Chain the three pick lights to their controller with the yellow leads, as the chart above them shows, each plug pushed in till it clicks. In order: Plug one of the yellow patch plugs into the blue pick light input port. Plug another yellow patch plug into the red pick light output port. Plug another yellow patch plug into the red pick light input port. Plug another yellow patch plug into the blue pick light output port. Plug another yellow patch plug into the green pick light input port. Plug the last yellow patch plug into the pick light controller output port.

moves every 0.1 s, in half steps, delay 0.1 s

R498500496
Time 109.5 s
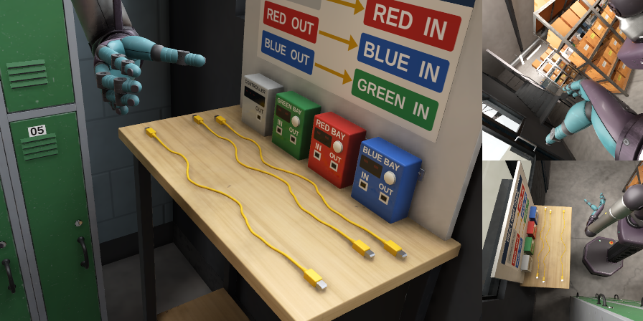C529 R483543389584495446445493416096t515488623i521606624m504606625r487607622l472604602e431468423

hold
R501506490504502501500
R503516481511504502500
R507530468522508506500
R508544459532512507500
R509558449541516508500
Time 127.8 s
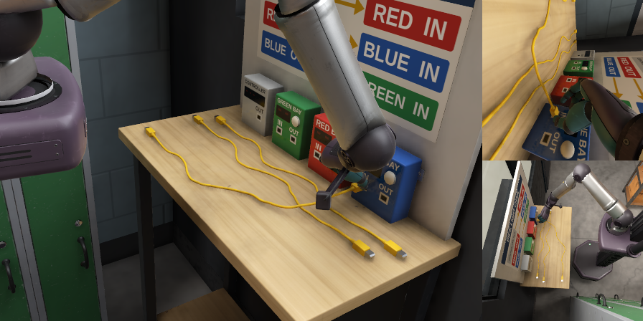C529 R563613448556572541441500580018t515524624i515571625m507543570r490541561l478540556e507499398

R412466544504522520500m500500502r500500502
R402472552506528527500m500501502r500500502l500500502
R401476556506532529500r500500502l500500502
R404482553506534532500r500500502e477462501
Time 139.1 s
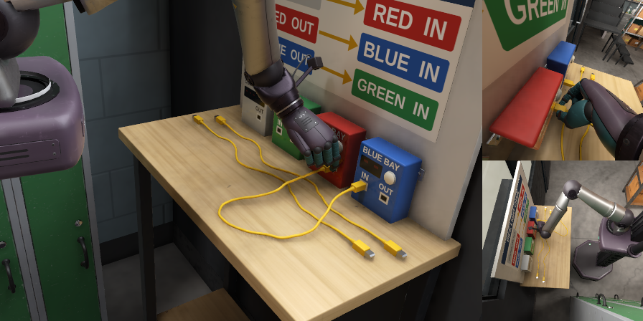C529 R555616468536591522552500415001t513537623i515561626m506545563r490543556l478542551e503500429

R511500512
R505500507
R499500499
R495500493
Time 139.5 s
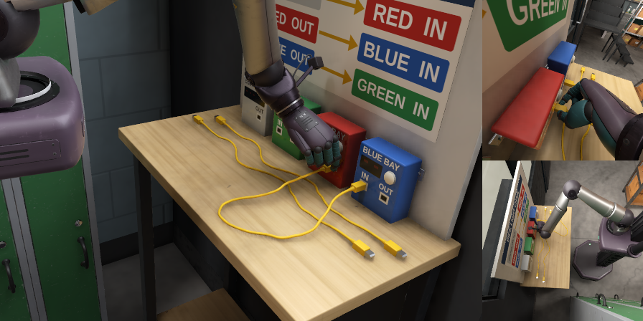C529 R555616468536591522552500415001t512538623i516562626m506545563r490543556l478542551e503501430

R494500492
R494500492
R495500493500498500500
hold
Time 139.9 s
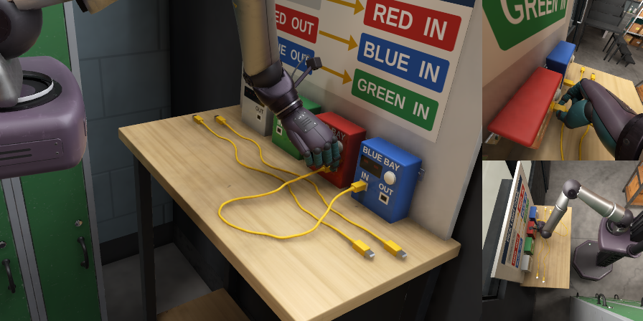C529 R554616467536590523553500415001t514537623i517561626m506545563r490543556l478542551e503499429

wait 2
R499498499t502524490i503474489
Rt501508497i501491497
Rt500499500i500501500
R499496499t500497500i499503500
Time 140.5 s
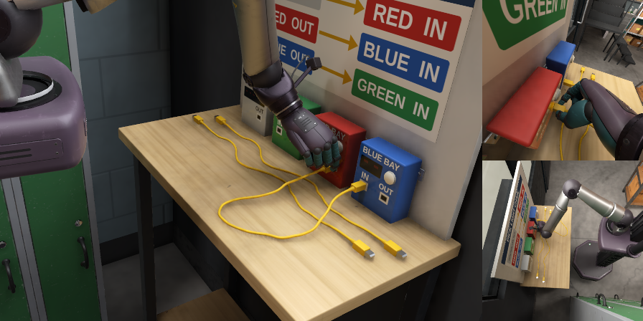C529 R554616467536590523553500415003t514536624i517562626m506545563r490543556l478542551e503499429

R497494497t500496500i499505500
R495488493t501488500i499509499m500499505r500498504l501498503
R492478488497498500500t501490500i499506499m500498507r500499504l500499503
R491468484494496500500i499503500m500498508r500498507l500498505
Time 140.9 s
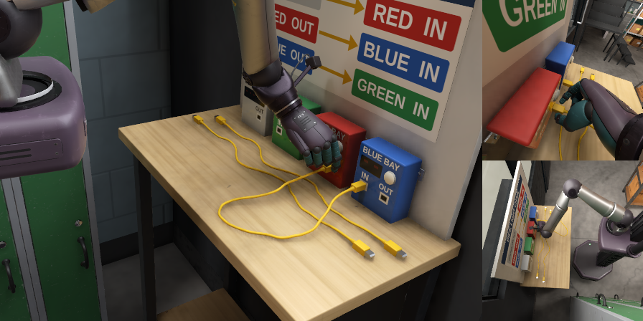C529 R554615467536591523553500415015t515527624i516569625m506544566r490541558l479541553e503499429

R492464476490488502500i499500500m500500506l500499503
R493466472483482504500t500500501r500500504
R498470466476474506500i500499500m500500502r500500502l500500502e492472479
R499474462472470507500m500500502r500500502
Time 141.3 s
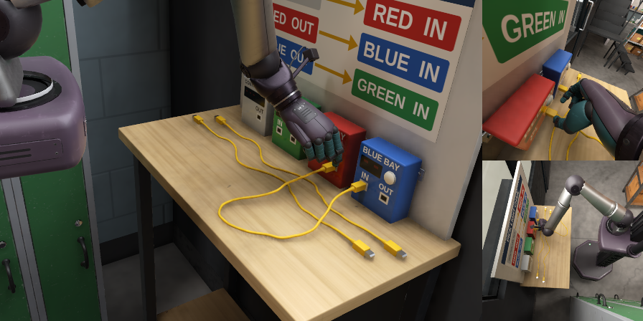C529 R552610463533592519559495420019t515523624i515571625m506543573r490541564l478540556e501493426

R502478459469468507500
R502482459468466506500r500500501l501500501
R503486460468466506500l501500501
R503490460468466506500
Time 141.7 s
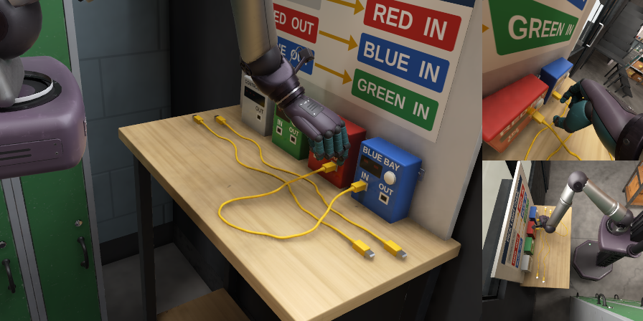C529 R552607457527596508574485434018t515524625i515570626m506543574r490540566l479540558e499489423

R503490460466466508500l500499501
R504492463466466508500
R504494463466466508500
R505496464468466506500
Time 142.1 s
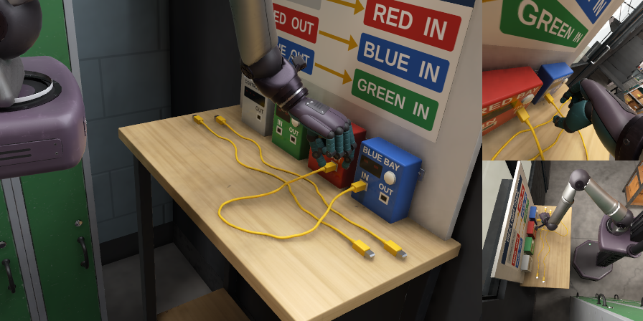C529 R553605450522597494586477454018t515524625i515570626m506543574r490540566l479539560e498486422

R505498464468466506500
R504500466468466506500
R504500466466466508500
R504500466466464508500
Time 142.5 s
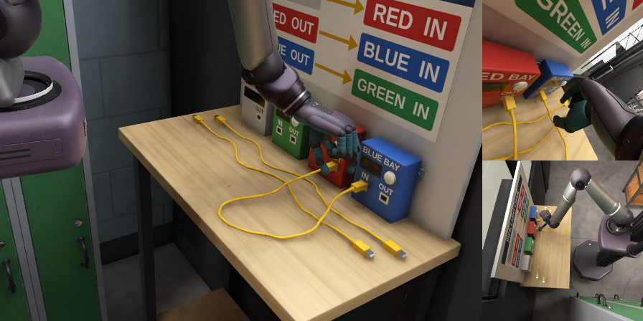C529 R554605444521596480594474477018t515524625i515570626m506543574r490540566l479539560e497484422

R505502464466464508500
R505502464468466506500
R505504464469466507500
R505504464469466507500
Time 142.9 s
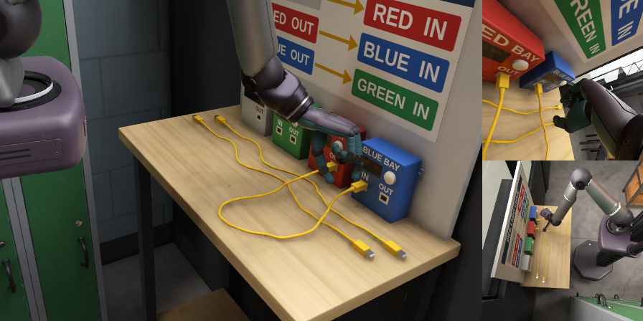C529 R555606438522592467597476498018t515524625i515570626m506543574r490540566l479539560e496483422

R504508463468466506500
R503510460468466506500
R503512460466466508500
R506512460466466508500e507506493
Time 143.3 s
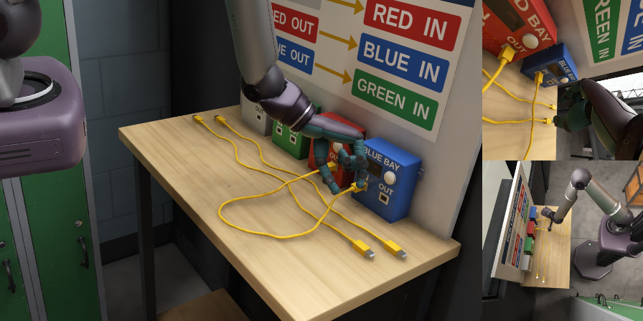C529 R556607432526586455596482522018t515524625i515570626m506543574r490540566l479539560e496483422

R506514457466466508500
R506518457469466507500
R503522457472468507500
R503526460476474506500
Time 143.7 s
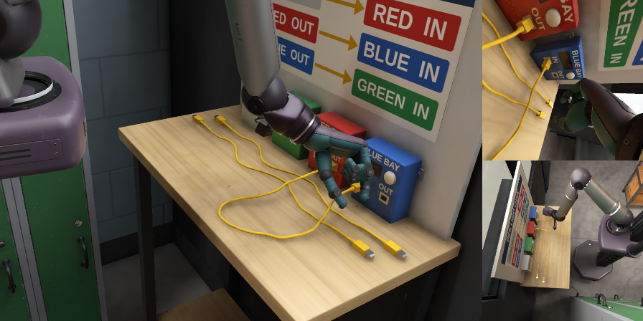C529 R558609424533576445589494545018t515524625i515570626m506543574r490540566l479539560e497484421

R504534466483482504500
R504538471
R503530481
hold
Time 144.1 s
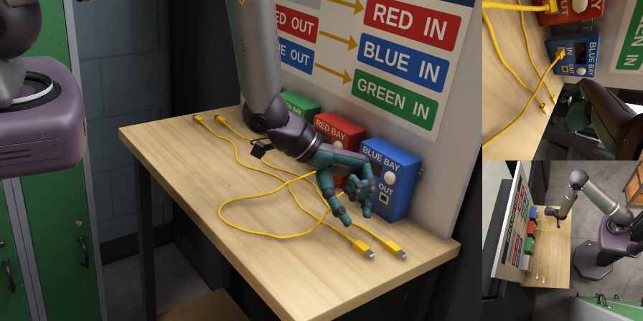C529 R559615418537572441584501554018t515524625i515570626m506543574r490540566l479539560e500489421

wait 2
R499498499
hold
R501504496
R504512493
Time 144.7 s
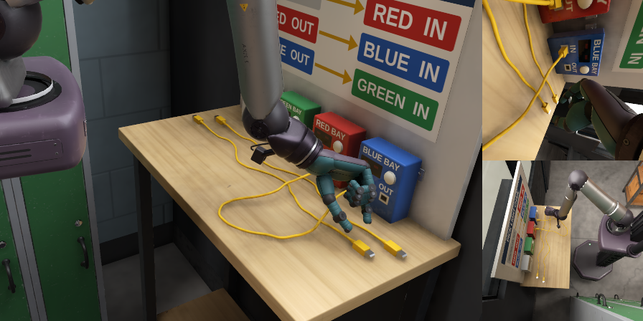C529 R559616418537572441584501554018t515524625i515570626m506543574r490540566l479539560e501490420

R508524491
R509532490
R509536490501500499500t500501500i500498500
R507534493
